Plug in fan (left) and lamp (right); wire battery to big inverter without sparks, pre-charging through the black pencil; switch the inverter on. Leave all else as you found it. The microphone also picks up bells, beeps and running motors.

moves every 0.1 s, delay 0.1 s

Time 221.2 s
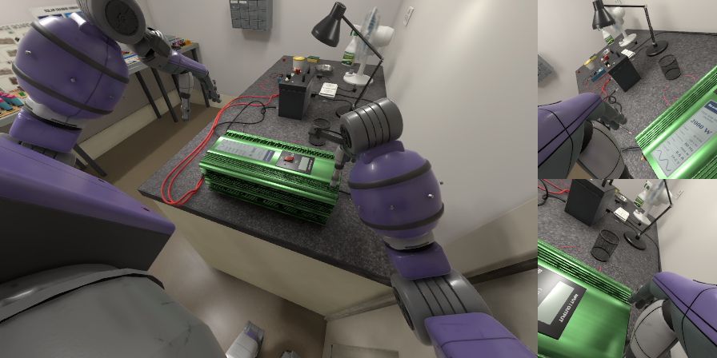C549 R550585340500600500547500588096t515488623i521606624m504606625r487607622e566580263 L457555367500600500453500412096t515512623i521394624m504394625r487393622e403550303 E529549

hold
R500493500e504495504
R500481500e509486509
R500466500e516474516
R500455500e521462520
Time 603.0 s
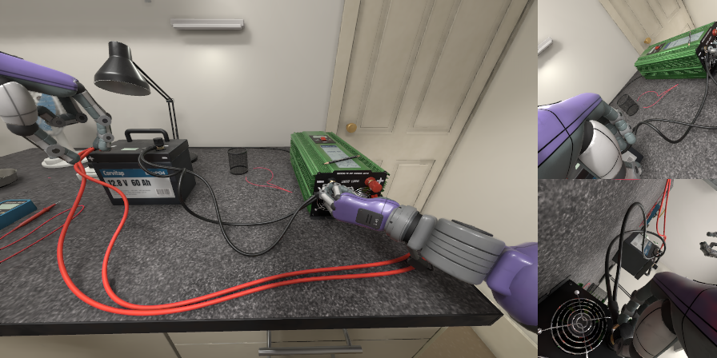C529 R542555345495500600400502495017t515530624i524561625m506563625r490542556e623553248 L434518314500598520460518410024t515472624i524434625m506433626r490460566e381520241 E500529

R500499500501500478500t500499500i500502500m500502500
R501500500501501469500t499499499i500503500m500502500e502469512
R501500500500500464500m500501500
R500502500500500458500e493485521
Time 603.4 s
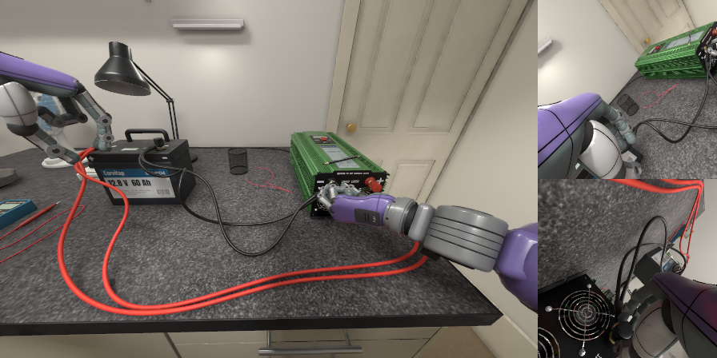C529 R542554345496499600407536496022t515528624i524565625m506565625r490541557e624544251 L434518314500598520460518410024t515472624i524434625m506433626r490460566e381520241 E500529

R499501500501500450500t500499500r500499503
R499501500501500445500t500499501r500499505
R500499500501500444500m500501500r500499505
R500499500501500444500r500500504e470483544
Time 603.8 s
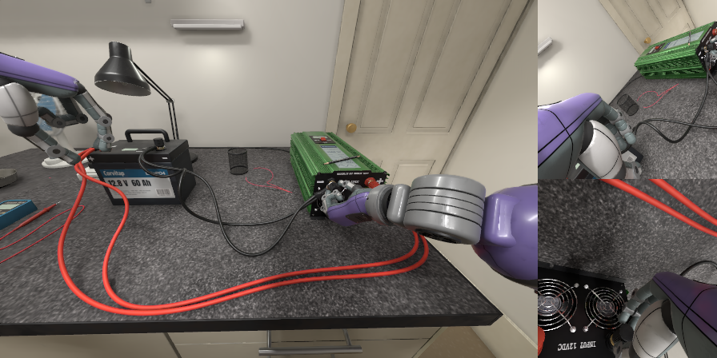C529 R542555345494500600465594498023t515527624i524565625m506565625r490540561e616537267 L434518314500598520460518410024t515472624i524434625m506433626r490460566e381520241 E500529

R500499500502501443500i500501500r500500505
R500499501503501444500t500505500i500497500m500496500
R499499501502501445500
R499499501502501457500t500501500m500496501e470486526
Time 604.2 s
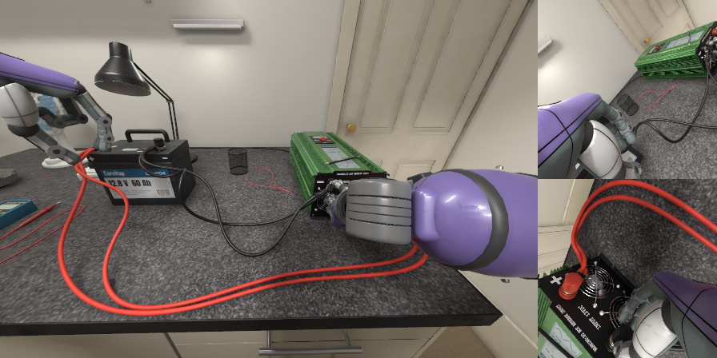C529 R542555345494500600535594502021t515528624i524564625m506564625r490540566e605532279 L434518314500598520460518410024t515472624i524434625m506433626r490460566e381520241 E500529

R499499501501501472500t500501499i499501500m500501500
R500500501501501487500t501515496i499495499m500495498r500500498
Rt502526491i498489497m500489495r500500497
R500500500t501520494i499492498m500492497r500500497
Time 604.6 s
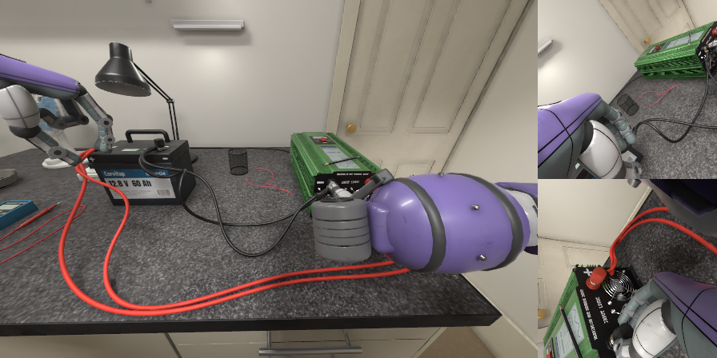C529 R542555346495500600567574504016t516531624i524562625m506562625r490540565e596528287 L434519314500598520460518410024t515472624i524434625m506433626r490460566e381520241 E500529

Rt501521492i499492497m500491496r500500497
Rt502523491i498491496m499490495r500500497
R500500500500500505500t502525490i498489496m499488495r500500497
R500500500500500512500t502528489i498487496m499486494r500500497
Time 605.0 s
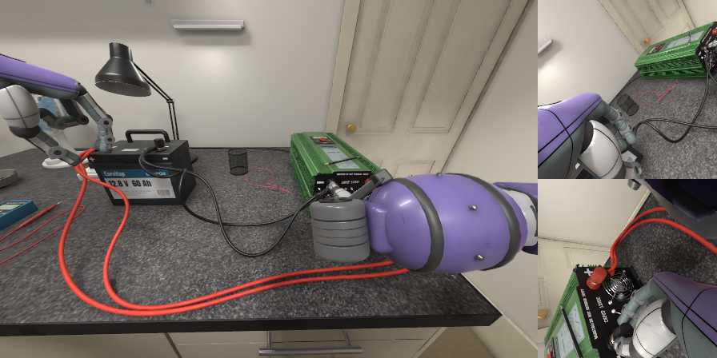C529 R542555346495500600566575504015t516532624i523562624m506562624r490540561e596528287 L434519314500598520460518410024t515472624i524434625m506433626r490460566e381520241 E500529

R501501500499500527500t502529488r500501497
R501501500499500543500t503530487i498486495m500485493r500501497
R500501500498499554500t503531486
R500501500498499557500t503530487m500486494r500501498
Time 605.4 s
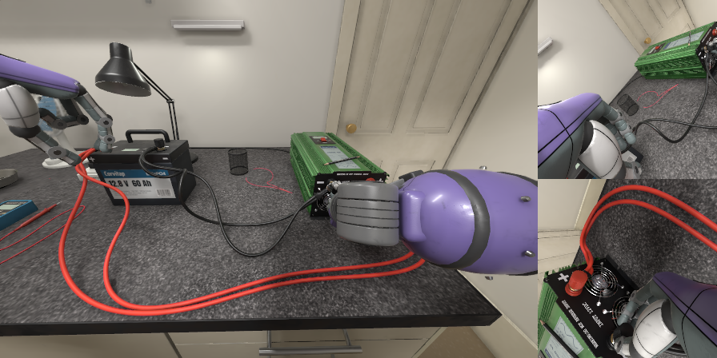C529 R542555346496499600524597502014t516532624i524561625m505561625r490541557e603532282 L434519314500598520460518410024t515472624i524434625m506433626r490460566e381520241 E500529

R500501500499499556500t502528488i497488495m500487494
R500501500499500557500t502527490i497489496m500488495r500502499e530513456
R500500500499499557500t502525490i498490496m500489495
R499500500499499557500t502524491
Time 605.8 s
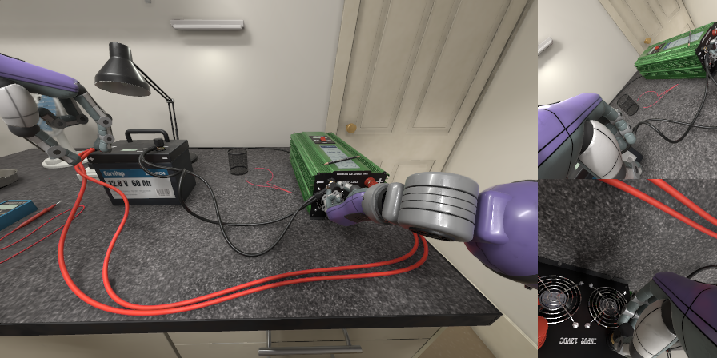C529 R542555346496500600445584498014t515532624i523561625m506561625r490543556e617538265 L434518314500598520460518410024t515472624i524434625m506433626r490460566e381520241 E500529

R499500500499499552500t502523492i499491497m500490496
R500499500499499545500
R499499500499499539500t501521492
R499500500500499530500t500509497i499496499m500495498e498528488
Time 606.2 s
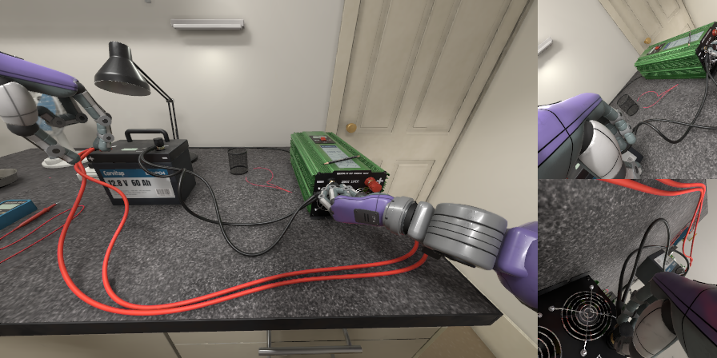C529 R542554345495500600404527496015t516532624i524561625m506562625r490544555e623545251 L434518314500598520460518410024t515472624i524434625m506433626r490460566e381520241 E500529

R499500500500500521500t499500500i499500500m499500500
R499499500500500506500t500499500i500501500m500501500
R499499500501500491500t500499500i500502500m500502500
R500499501501500478500t500499500i500502500m500502500
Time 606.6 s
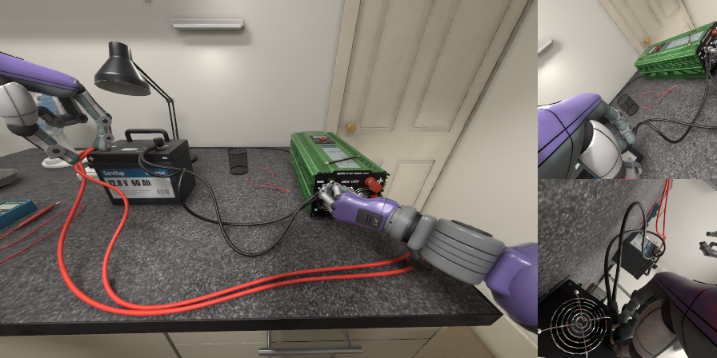C529 R542554345495500600400506495019t516529624i524563625m506563625r490544555e623553248 L434518314500598520460518410024t515472624i524434625m506433626r490460566e381520241 E500529

R501500501501501469500t499499500i500502500m500502500e502471512
R501500500501501464500
R500502499500500458500
R499501499500500451500t500499500m500501500r500499503
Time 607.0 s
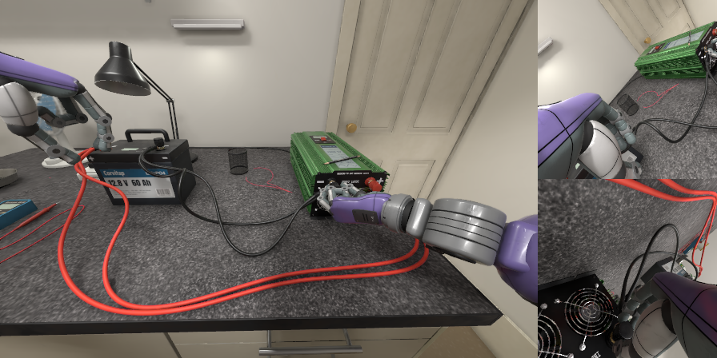C529 R543554346496499600413549497022t515528624i524565625m506565625r490544555e623542253 L434518314500598520460518410024t515472624i524434625m506433626r490460566e381520241 E500529

R499500500501500445500r500498504
R499500500501500443500i500501500r500497506
R500500500501500444500r500498506
R500499500502501443500t500501500r500499506
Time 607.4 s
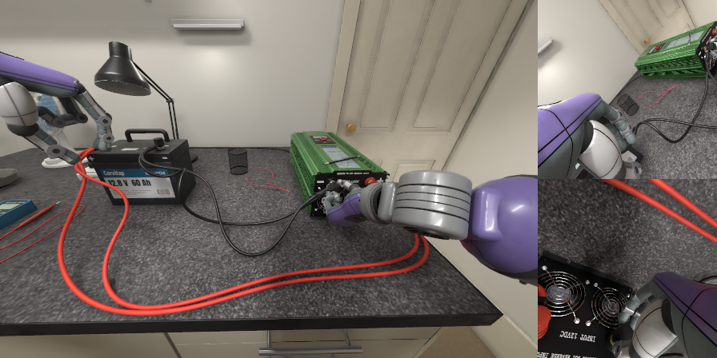C529 R542555345494500600485599499024t516527624i524566625m506566625r490540562e613534271 L434518314499598520460518410024t515472624i524434625m506433626r490460566e381520241 E500529

R500499501502501444500i500496500m500495500r500500504
R499499501502501445500
R499499501502501455500i500496500
R499499501502501472500t500508498i499498499m500498498
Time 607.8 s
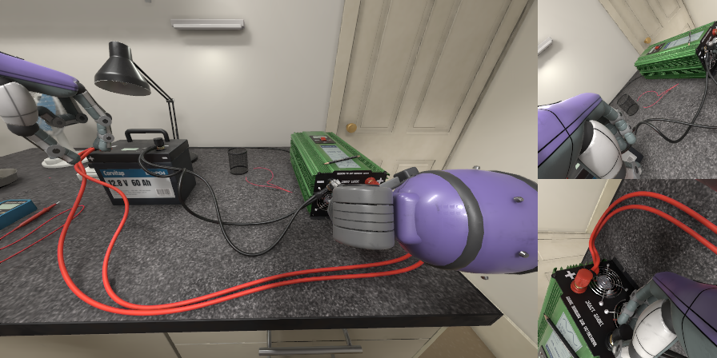C529 R542555345494500600552586503019t516528625i524562625m506562625r490540566e602530283 L434518314500598520460518410024t515472624i524434625m506433626r490460566e381520241 E500529

R500499501501501491500t501521493i498493497m500492496r500500498
R500500500500501508500t502525491i498490496m500490495r500500497
R500501500499501527500t502522492r500500497
R501501500499500544500t503524490i498489496m499488494r500500497e530510475
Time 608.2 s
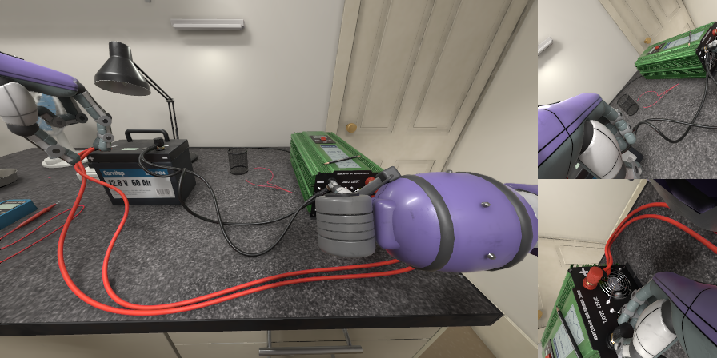C529 R542554345495500600557582503015t515532624i524562624m506562624r490540563e597529286 L434518314500598520460518410024t515472624i524434625m506433626r490460566e381520241 E500529

R501501500499499554500t503528489i498487496m499486494r500500497
R500501500498499557500t504531487i498486495m499485493r500500497
R500501499498500557500r500500497
R500501500499500558500t504531486r500501497
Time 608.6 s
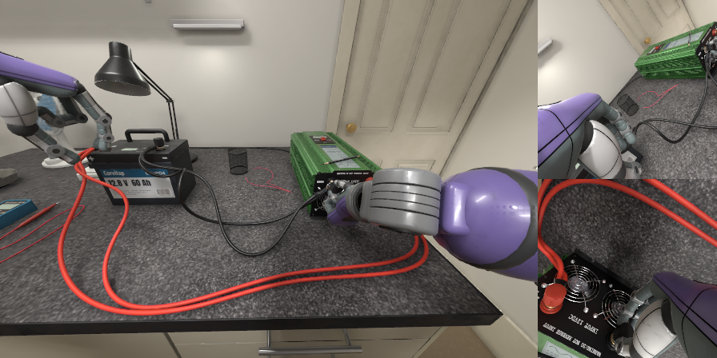C529 R542554346495500600484599499014t515532624i524560624m505561624r490540560e611535274 L434518314500598520460518410024t515472624i524434625m506433626r490460566e381520241 E500529

R500501500499499557500e525512456
R500500500499499558500t504529487i497488495m501487494r500501498
R499500500499499553500
R499500500499499544500t504527488r500501499
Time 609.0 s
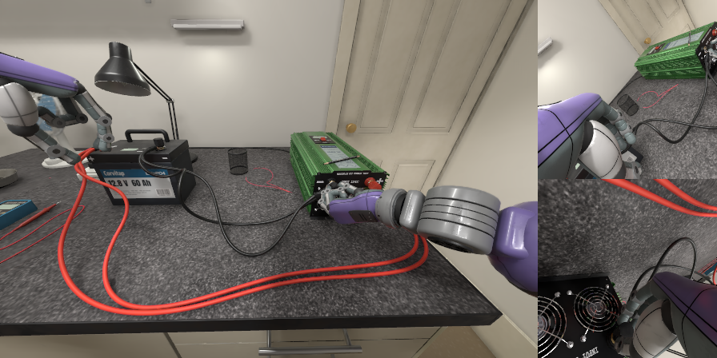C529 R542554346496499600416555497014t515532623i524561624m506561625r490542557e622541257 L434518314500598520460518410024t515472624i524434625m506433626r490460566e381520241 E500529

R499500500499499539500t503524490i498489496m499488494
R499500499499499532500t501511497i499495499m499494498e498529487
R499500499500500521500t499500500i500501500m500501500r500499500
R499500500500500506500t500499500
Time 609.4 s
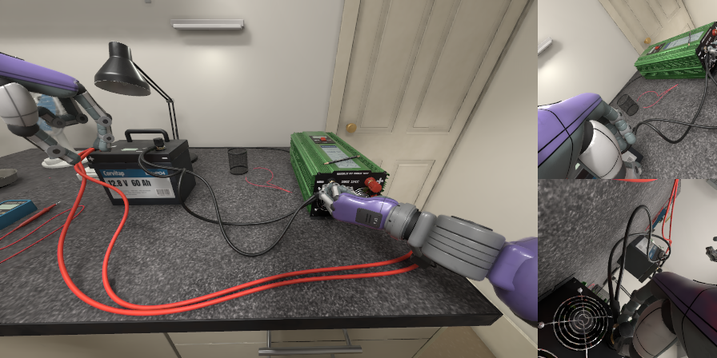C529 R542555345495500600400507495015t515531624i524562625m505561625r490542556e623551249 L434518314500598520460518410024t515472624i524434625m506433626r490460566e381520241 E500529

R499500500501500491500t500499500i500502500m501502500
R500499500501500478500t500499500i500502500m500502500
R500500500501500469500i500502500m500502500e502470512
R501500500501500464500t500500499i500501500
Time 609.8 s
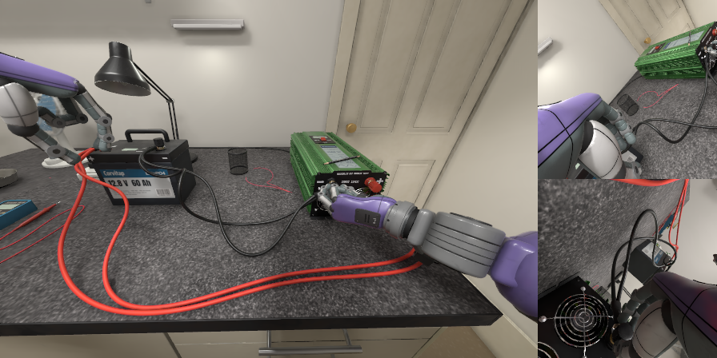C529 R542554346495499600403524496021t515529624i524564625m506564625r490541556e623548250 L434518314500598520460518410024t515472624i524434625m506433626r490460566e381520241 E500529

R500502499500500458500i500499500
R500501500501500451500t500499500r500500501
R499500500501500445500i499500500m500501500r500499504
R499499500501501443500i500501500
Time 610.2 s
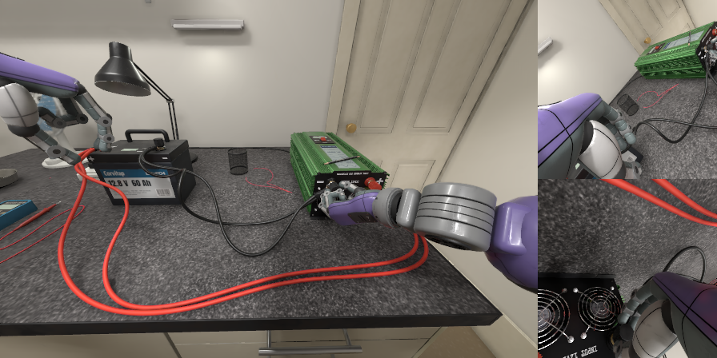C529 R542555346494499600447585498022t515528624i524564625m506565625r490541558e619537262 L434518314499598520460518410024t515472624i524434625m506433626r490460566e381520241 E500529

R499499500501501444500r500500502
R500499500502501445500t500499501i500502501m500501501r500500504
R500499501502501444500t500504501i500497501m500496501r500500506
R500499501502501446500
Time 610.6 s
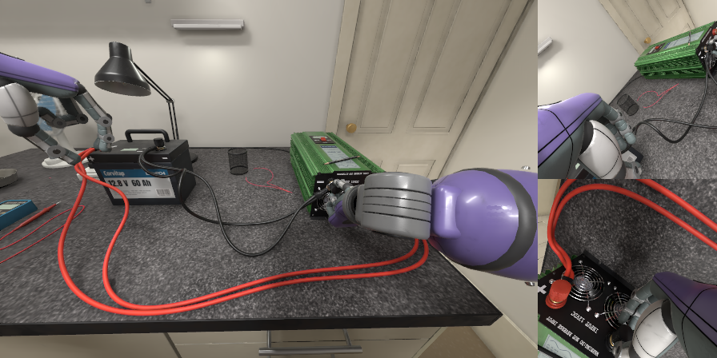C529 R542555345494500600516599501024t515527624i524566625m506566625r490540562e609533276 L434518314499598520460518410024t515472624i524434625m506433626r490460566e381520241 E500529

R499499501502501456500t500503500i500495500m500495500r500500503
R499499501501501472500t500509497i499497498m500497498r499500500
R500500501501501487500t501519493i498493497m500494496r500500497
R500500501501500495500t501520493i498492497m500493496
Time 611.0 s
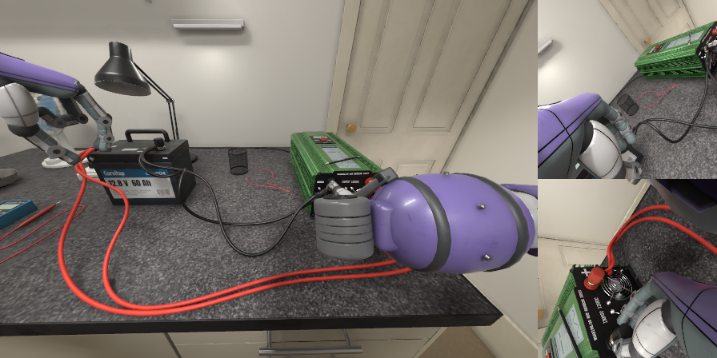C529 R542555345495500600565576503017t516530624i524562625m506562625r490540565e597529286 L434518314500598520460518410024t515472624i524434625m506433626r490460566e381520241 E500529

Rt501524491i498489496m500490495r500500497
Rt502529488i498486495m499487494r500500497
Rt502530486i498485494m499486493
R500501499500500505500t503532486i498484494m499485493r500500497
R500501499499500513500r500501497
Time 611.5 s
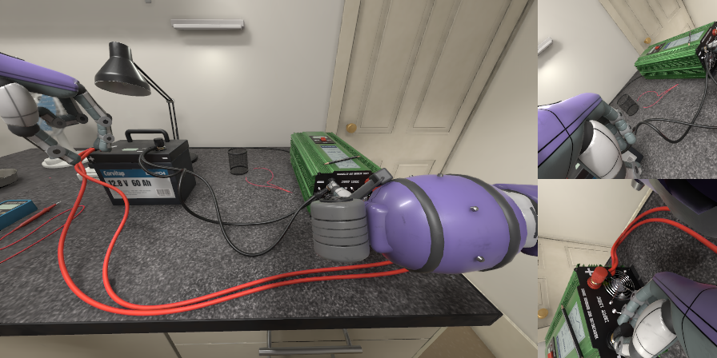C529 R542554346495499600567574504014t516532624i524561625m505561624r490541561e596529287 L434518314500598520460518410024t515472624i524434625m506433626r490460566e381520241 E500529

R501501500499500528500e518504486
R501501500498500544500t502530487i497486495m501487494r500501498
R500501500498499554500t502528488i497488495m501489495r500501498
R500501500498499556500t501526490i497489496
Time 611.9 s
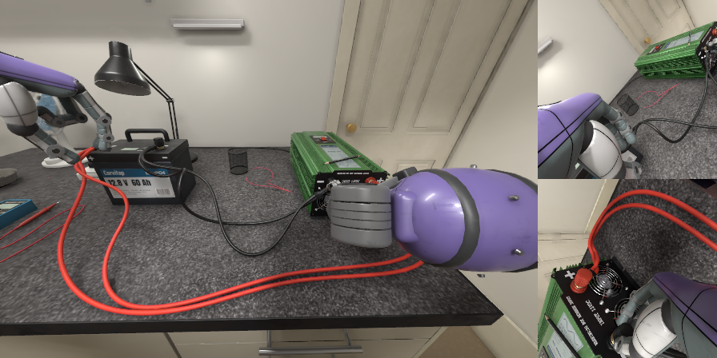C529 R542554346495500600525597501014t516532624i525560625m506561624r490542557e607533278 L434518314500598520460518410024t515472624i524434625m506433626r490460566e381520241 E500529

R500501500498499557500t501524491i497490496m500490496r500501499
R500501500498499557500t501523492i498490497m500491496e530513455
R500500500499500556500t502522492i498491497
R500500500499500557500t502521492
